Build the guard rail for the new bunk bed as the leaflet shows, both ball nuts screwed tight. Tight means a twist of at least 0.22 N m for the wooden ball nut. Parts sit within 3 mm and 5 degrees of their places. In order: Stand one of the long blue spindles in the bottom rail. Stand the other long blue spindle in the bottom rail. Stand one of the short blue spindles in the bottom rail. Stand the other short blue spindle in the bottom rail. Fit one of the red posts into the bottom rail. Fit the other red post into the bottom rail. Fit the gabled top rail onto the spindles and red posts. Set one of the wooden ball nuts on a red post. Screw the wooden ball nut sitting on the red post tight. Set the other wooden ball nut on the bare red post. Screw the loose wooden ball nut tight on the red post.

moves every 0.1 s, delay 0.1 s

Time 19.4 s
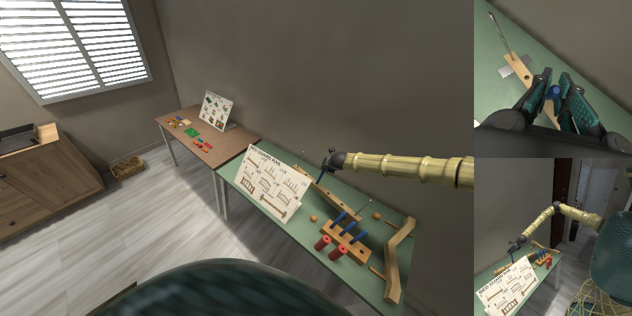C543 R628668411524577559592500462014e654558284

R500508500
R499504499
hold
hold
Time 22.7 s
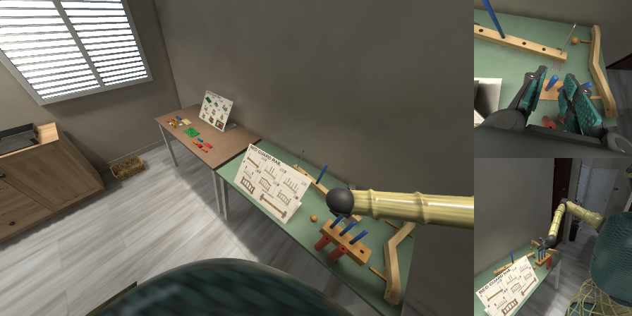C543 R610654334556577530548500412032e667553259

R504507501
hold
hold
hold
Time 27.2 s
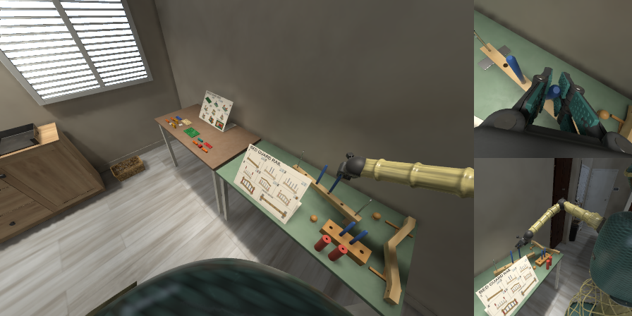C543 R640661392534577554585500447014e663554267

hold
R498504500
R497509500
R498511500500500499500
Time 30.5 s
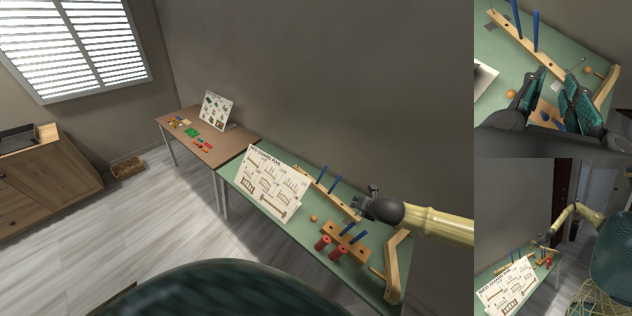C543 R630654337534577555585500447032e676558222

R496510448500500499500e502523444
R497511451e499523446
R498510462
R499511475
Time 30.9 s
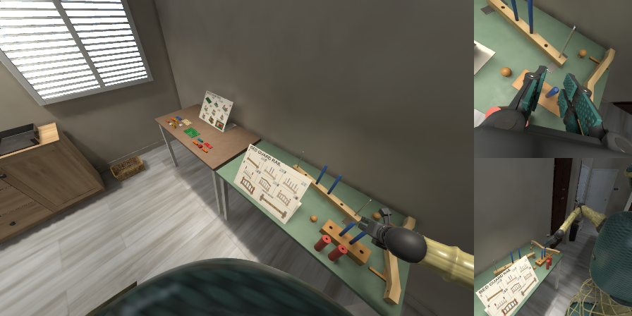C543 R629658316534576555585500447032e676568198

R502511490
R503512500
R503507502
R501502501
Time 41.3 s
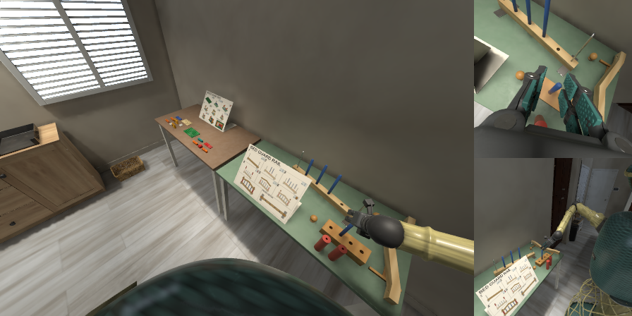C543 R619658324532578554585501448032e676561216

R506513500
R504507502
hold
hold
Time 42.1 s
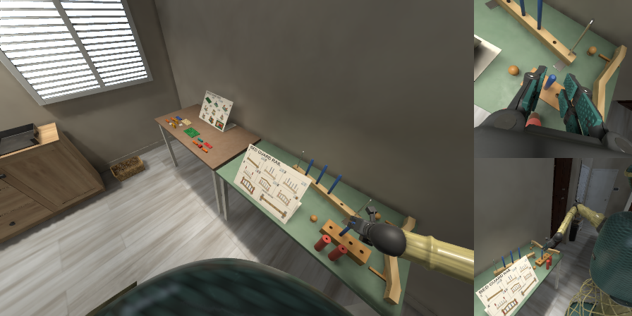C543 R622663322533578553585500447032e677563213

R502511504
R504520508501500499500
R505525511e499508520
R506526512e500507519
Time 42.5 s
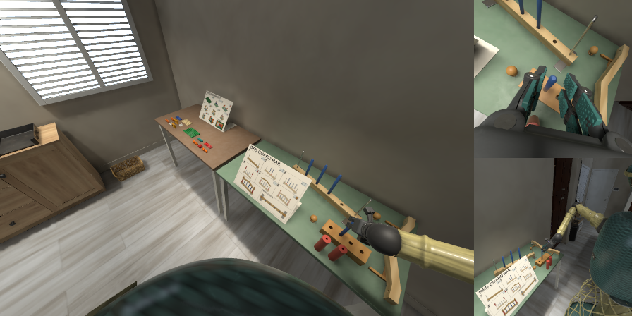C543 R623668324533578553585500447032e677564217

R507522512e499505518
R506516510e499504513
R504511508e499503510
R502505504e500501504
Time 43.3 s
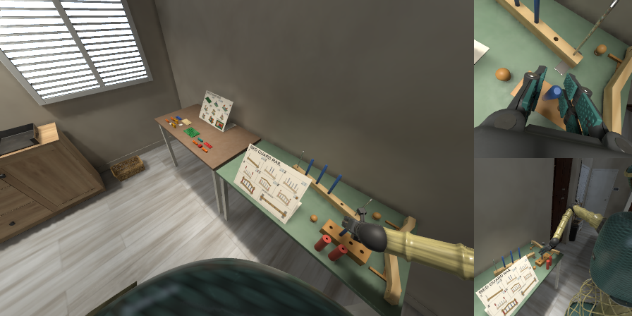C543 R627679330533578554585500447032e676567226

R500500500500500500468
hold
hold
hold
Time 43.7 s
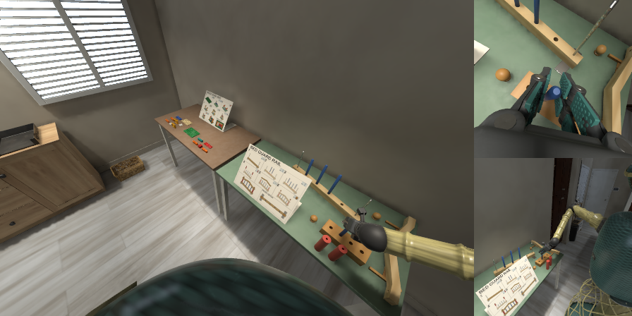C543 R627679330533578554585500447015e676567226

hold
hold
R499491500
R499481500
R499467500
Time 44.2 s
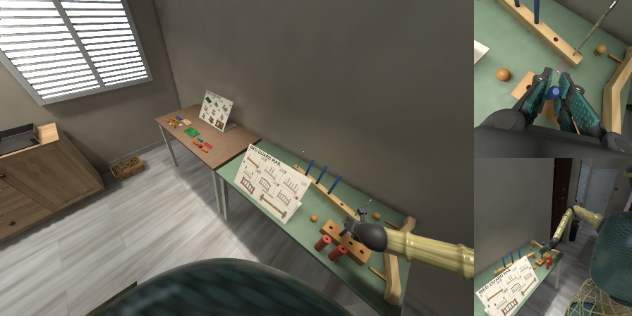C543 R627678329533577554585500447014e676567225

R500459502
R505462511e500485488
R512474523e499489501
R518487536e497487519
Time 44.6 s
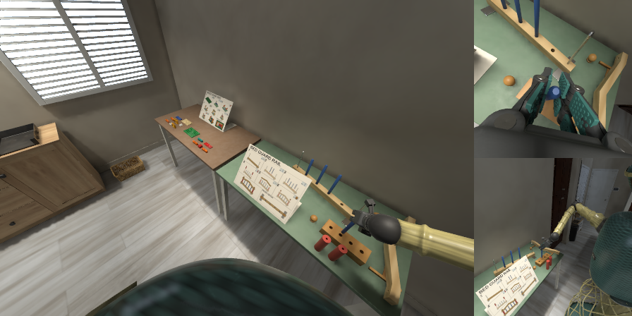C543 R628663332533577554585500447014e676561219

R523495546e496488529
R525497550e494489534
R526498548e494491531
R526497548e493492532
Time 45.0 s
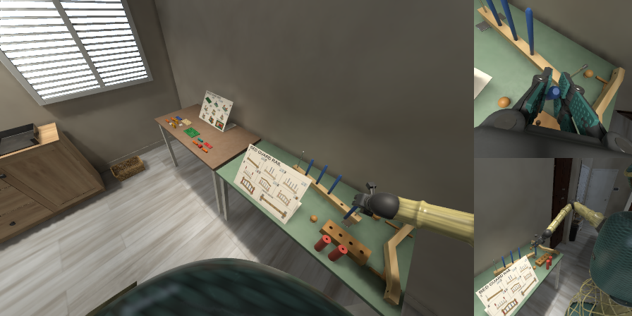C543 R638660349533578553585500447014e674555230

R524498547e492493533
R519505539e492498531
R513513527e494504524
R507517514e497508515
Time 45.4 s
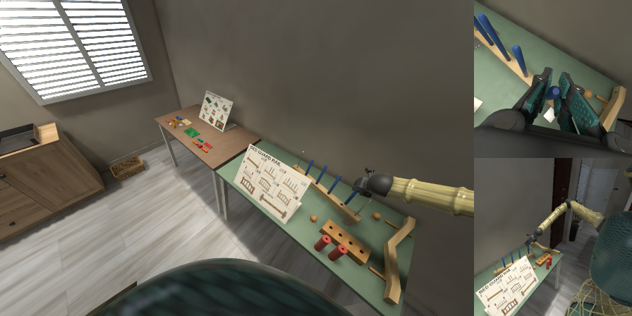C543 R648660369533578553585500447014e671553244

R503518505
R501512500
hold
hold
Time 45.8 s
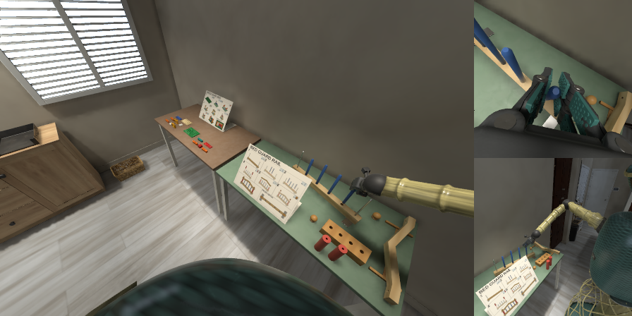C543 R651667373533577554585500447014e670555249

hold
R499504500
R499509500
R499511500
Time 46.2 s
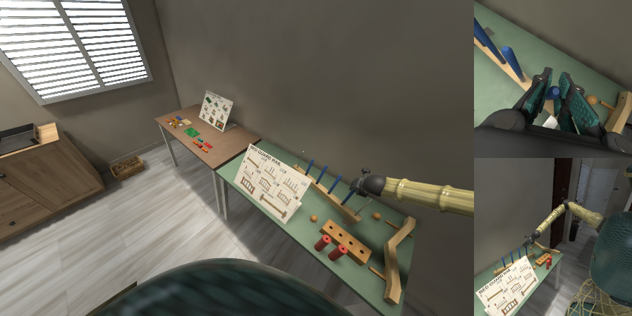C543 R651667373533578554585500447014e670556250

R499511500501500500500
R499513499
R499515499
R499512500e500509503
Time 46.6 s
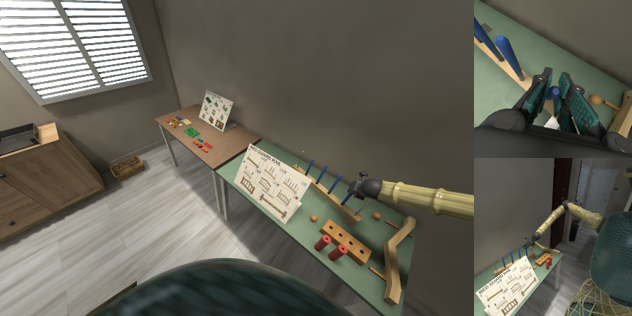C543 R651673373533577554585501447014e670558251

R499508500e500507502
Re500503501
R499500500
hold
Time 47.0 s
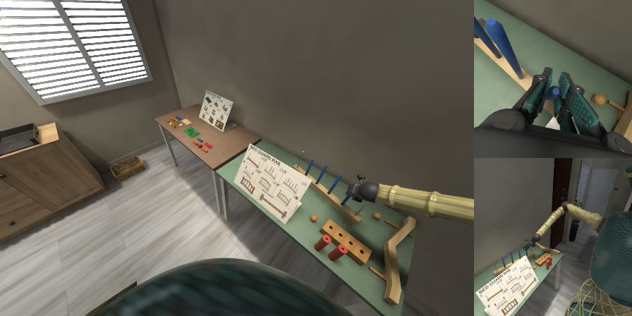C543 R650677373533577554585501447014e670561252

hold
R499499500500500500518
hold
hold
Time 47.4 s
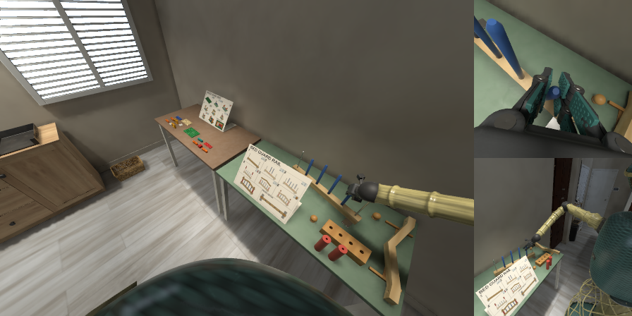C543 R650677373533577554585501447015e670561252

hold
hold
hold
R497493496
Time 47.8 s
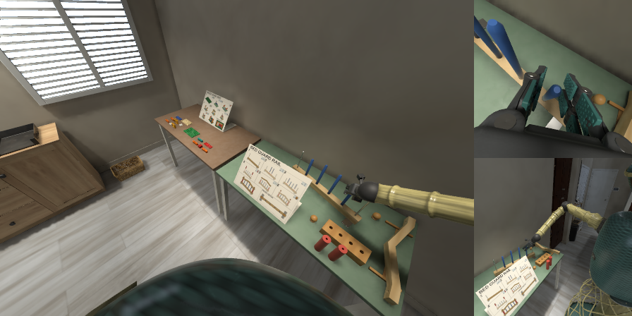C543 R650677373533577554585501447032e670561252

R494486490
R489478483
R486474479499499500526e505490478
R485480479498496500500e505492478
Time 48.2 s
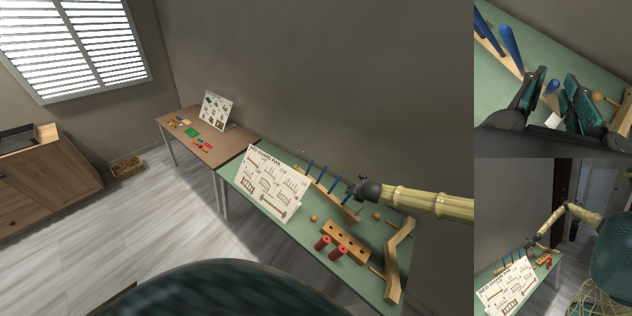C543 R648672368533577554585501447032e671558248

R484490479497493500500e504493481
R479499476495488500500e503493482
R475503472494484500500e503492481
R473504468493482500500e503493480
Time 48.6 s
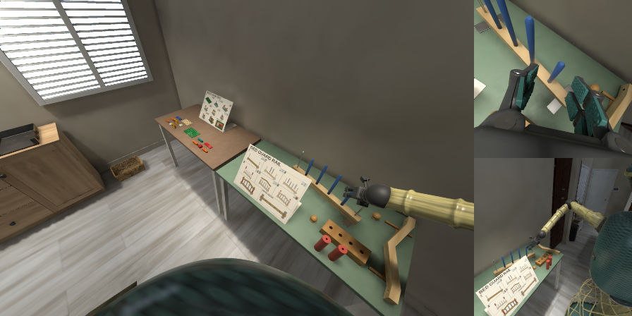C543 R640666359527579554590499457058e673555239

R472503468493482500500e502491482
R472504468493482500500e501491484
R472505468492482501500e500489487
R472504468492482501500e499487491
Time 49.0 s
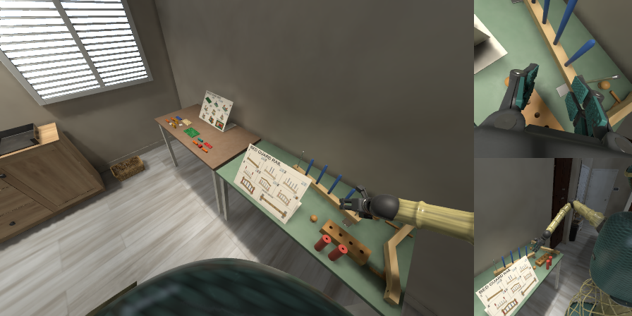C543 R628667345513584552598495483058e674552231

R471504468493482500500e498486494
R471504468493482500500e497485497
R472505468492481500500e496484501
R473504468492481500500
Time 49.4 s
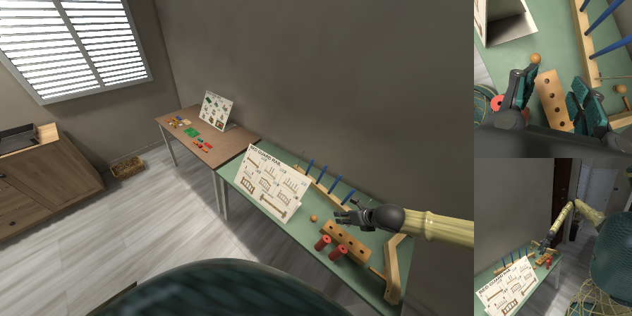C543 R616669331500589545599495510058e673546227

R473504468492482501500
R474505470493483501500
R477505475494485500500e492482517
R483506483495489500500e494489516
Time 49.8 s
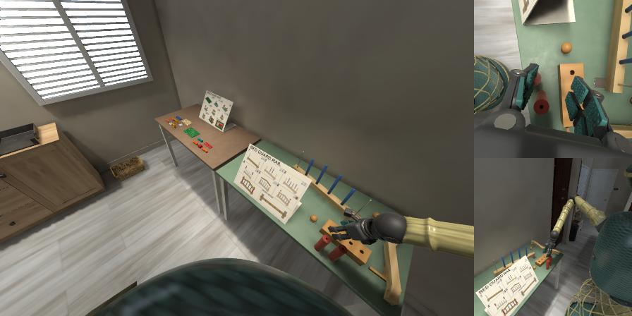C543 R604671318488593534593498536058e671538230

R490509491496493500500
R493513498
R495514502
R497509501
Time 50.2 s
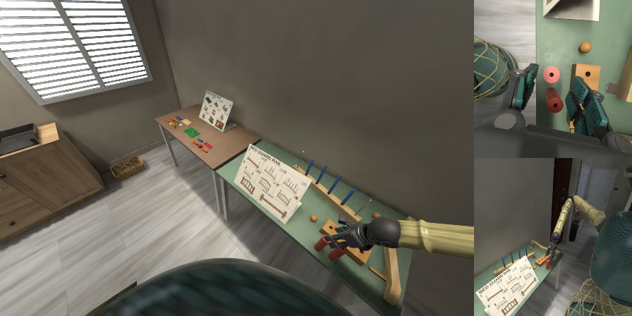C543 R599675313485595528588500547058e669537236

R499503500
hold
hold
R498506502
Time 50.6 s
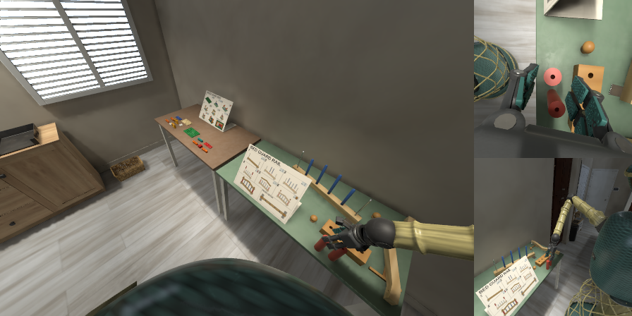C543 R598678313485595528588500547058e670539238

R498513502
R497522503e503521510
R497529505e505528511
R497530506e503528514
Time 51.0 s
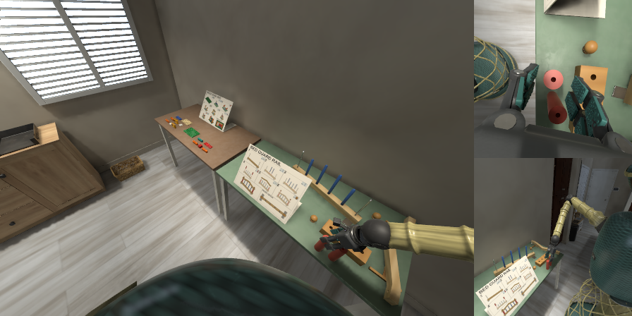C543 R598683314485595527588501547058e670543241

R496526506
R496520505
R497514504
R499508502
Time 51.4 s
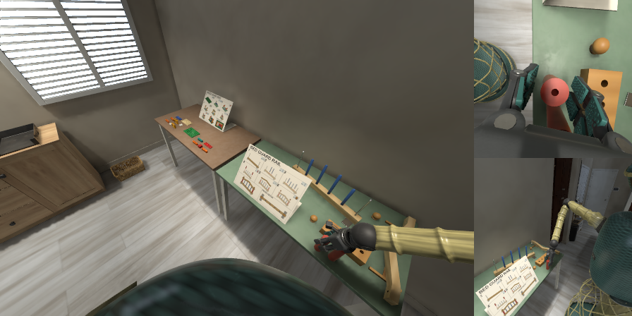C543 R596695317485595527588501547058e670554248

hold
hold
hold
R499499501500500500460
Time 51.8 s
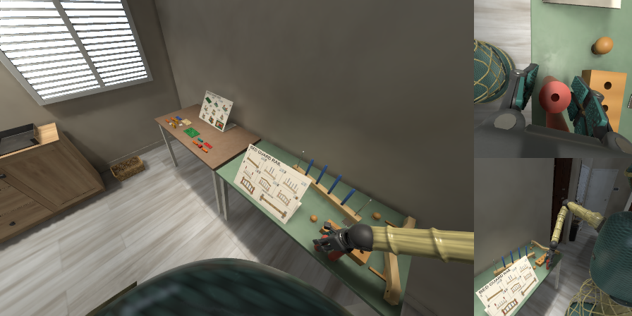C543 R596697317485595528588501547058e670555249

R499499501500500500460
R499500500500500500460
R500500499500500500465
R500500500
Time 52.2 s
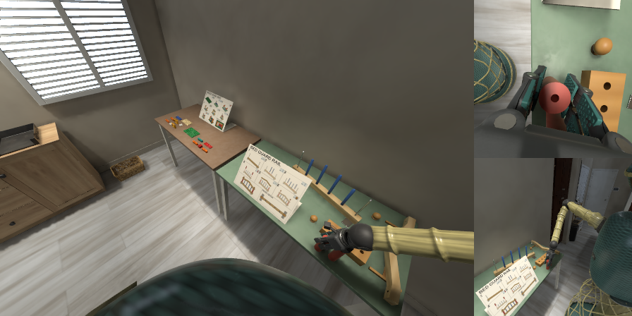C543 R596696317485595528588501547034e670555249

hold
hold
hold
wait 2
R499492500
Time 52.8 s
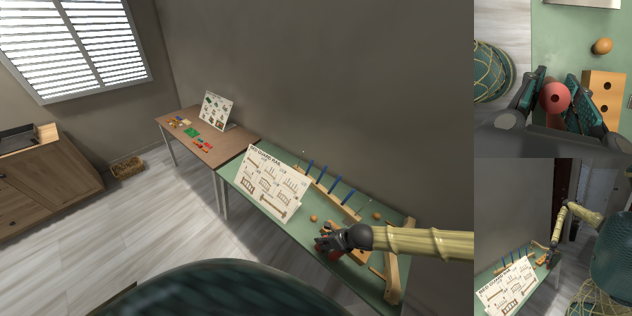C543 R596697317485595528588501547034e670555250

R500483501
R501472508500501500500e497476496
R503465517500502500500e493469501
R505465530500503500500e487464513
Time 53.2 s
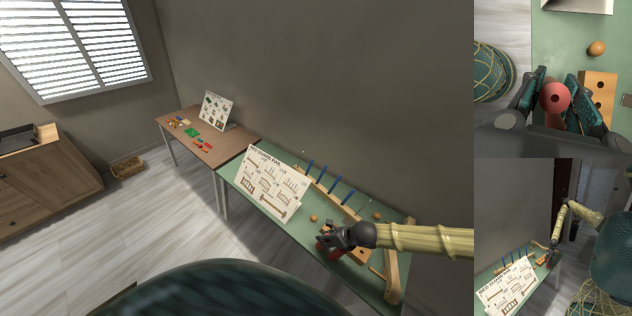C543 R596690319485595528589501546034e670550248

R508469541500505500500e483465522
R509472546499506500500e481468525
R509471546500505500500e481471523
R510471545501505499500e482474520
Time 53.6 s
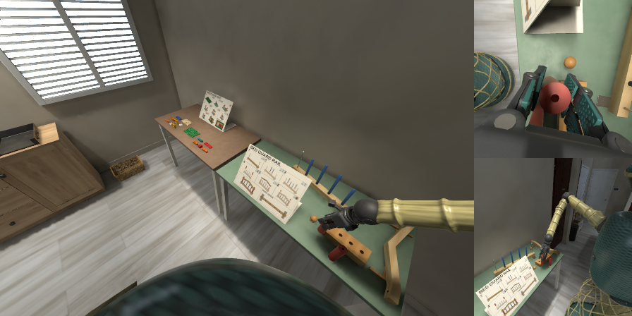C543 R600676334486595528592501540034e664535255

R510470545501505499500e484478517
R509472544500505500500e486484515
R509472545500505500500e488488514
R509472545500506500500e490493513
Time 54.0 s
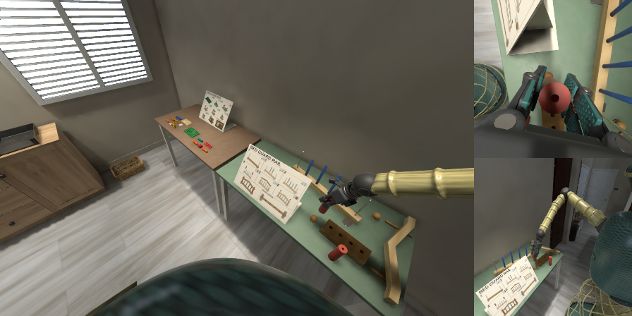C543 R605664354489595530594501533034e656525263

R509472544501506500500e492496512
R509472544501505500500e492497513
R509472544501505499500e491498515
R509472545500505499500e490499516
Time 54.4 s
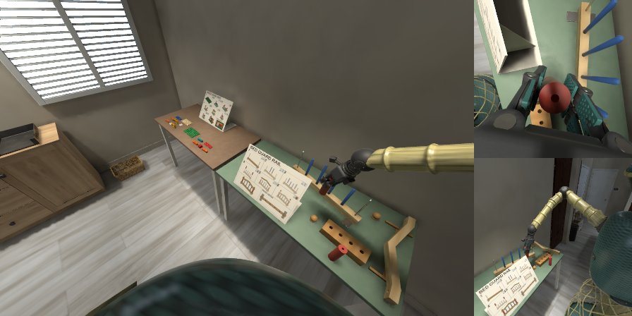C543 R609652373491595530597501525034e653523269

R510471545501505500500
R509471544501505500500
R509472544501506500500
R507474547500506500500
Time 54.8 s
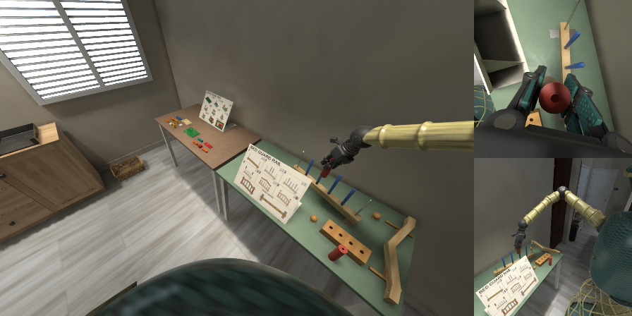C543 R614640393494595531598501518034e648523276

R504478548500506499500
R499484550501506499500e479509533
R494490552501506499500e476513536
R489499551501506500500e471515540
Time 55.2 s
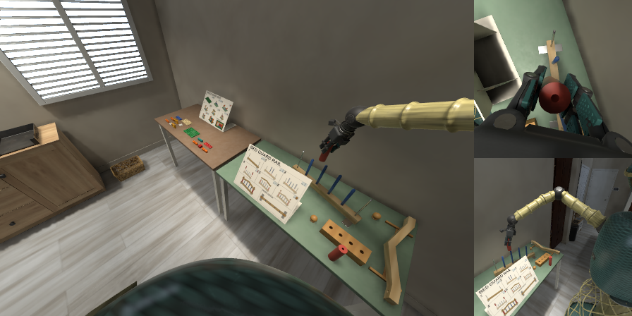C543 R616631414496595531600501509034e641525289

R485504550501505500500e468517541
R482508549501505499500e466521540
R482511545501505499500
R485516536501504499500
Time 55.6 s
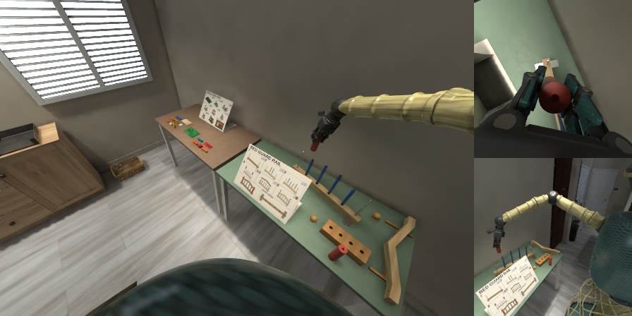C543 R611632436499595530600501501033e628533307

R490520524502503499500
R495521512
R499518504
R500511500
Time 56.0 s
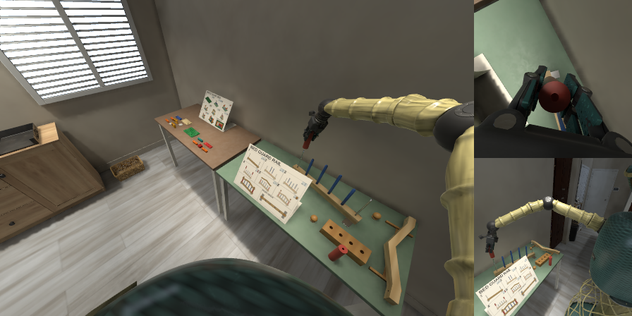C543 R607639447500595531600501496033e618542317

hold
hold
R500499499499500500500
hold
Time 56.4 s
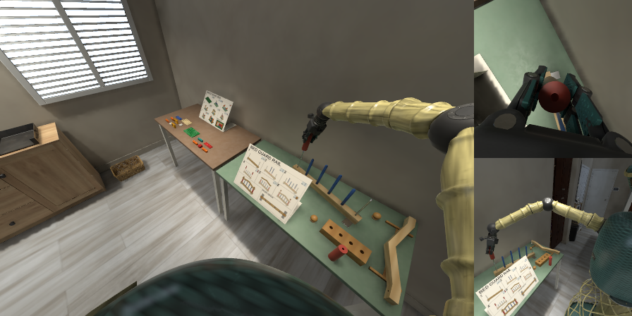C543 R607642448501595532600500496033e618543318

hold
R500500500
R500501500
R500503501
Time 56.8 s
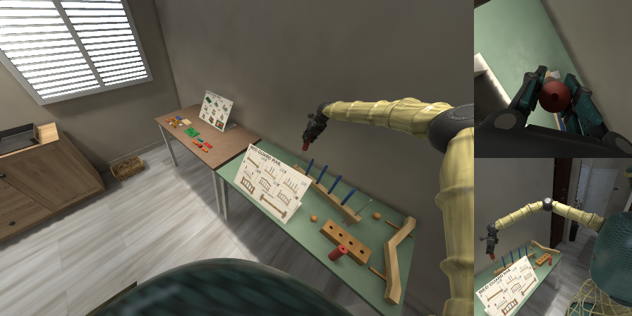C543 R607642447501595531600501496033e618544318

R500504501
R500505500
R500504499
R499504499
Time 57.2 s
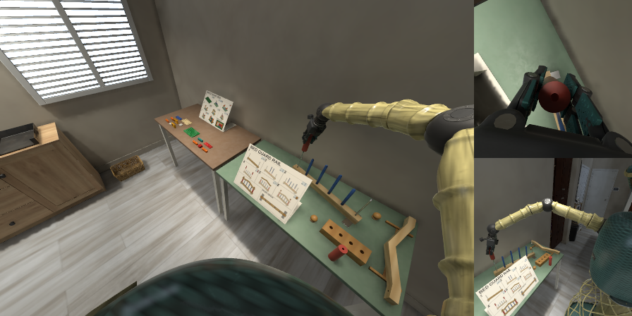C543 R607644448501595531600501496033e618545318

R499503500
R499504500
R500504500
R500504500
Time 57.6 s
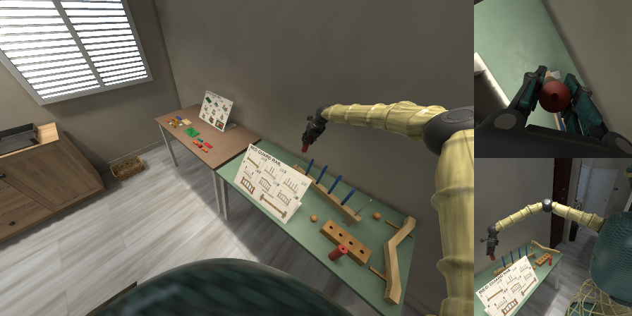C543 R607646448501595531600501496033e618546319

hold
hold
hold
R500507500
R500517500
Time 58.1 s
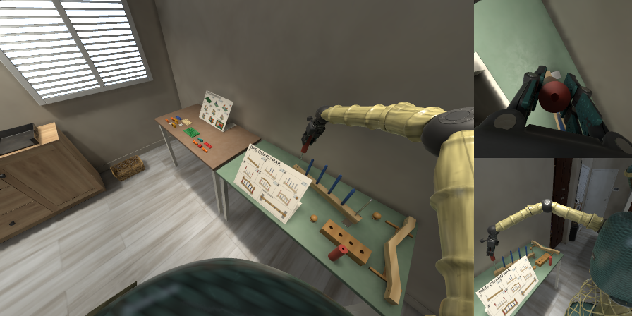C543 R607647448500595531600501496033e618547319

R500530500
R499548499500500500500
R500560501e498536509
R501548501
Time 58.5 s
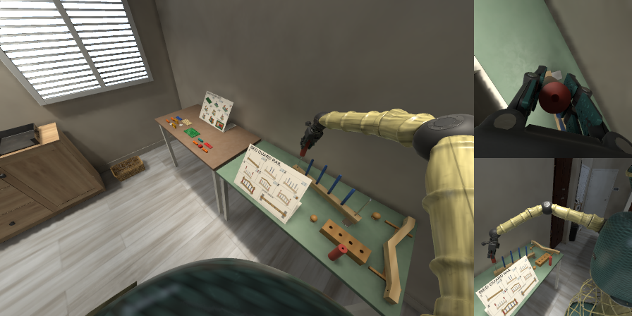C543 R607658448500595532600501496032e617553321

R499542499
R499541499
R500535500
R500526500
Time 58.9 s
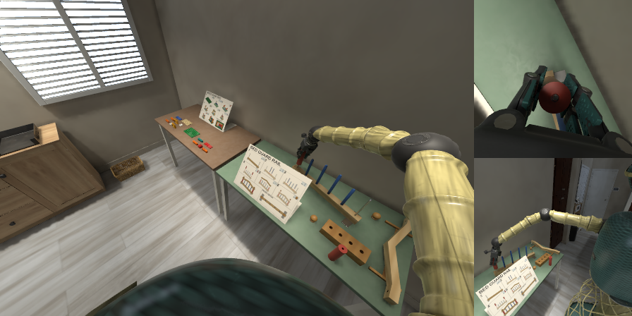C543 R607678448500595531600501496032e615567324

R500513499
R499505498
R499502499
hold
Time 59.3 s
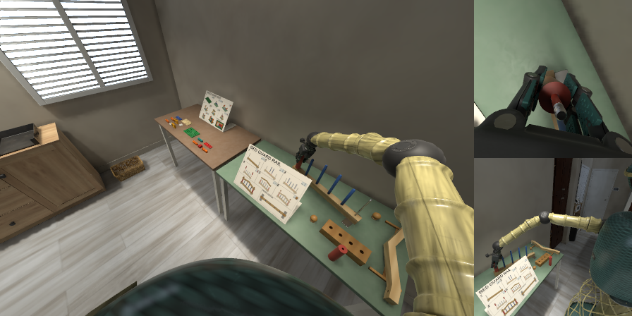C543 R607686448500595532600501496032e613572325

hold
hold
R499500500500500500526
hold
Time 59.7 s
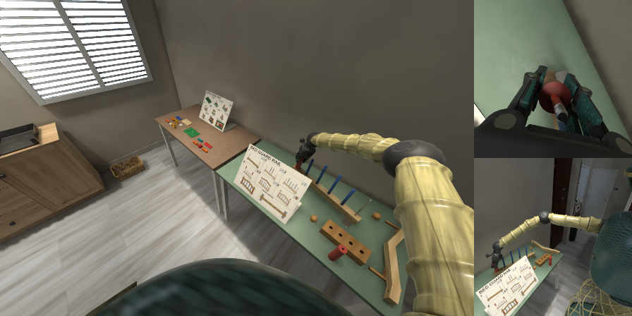C543 R607686448500595532600501496032e613572325

hold
hold
hold
hold
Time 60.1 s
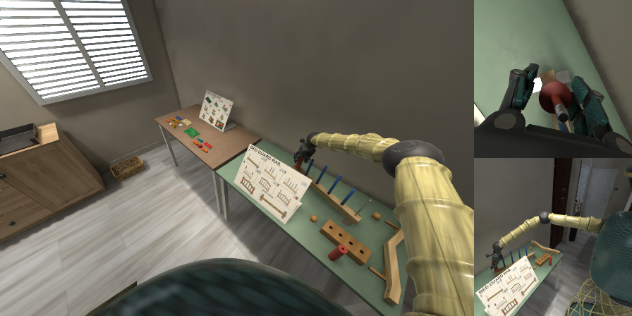C543 R607686448500595531600501496059e613572325

hold
hold
R500492497
R500483494
R500468490
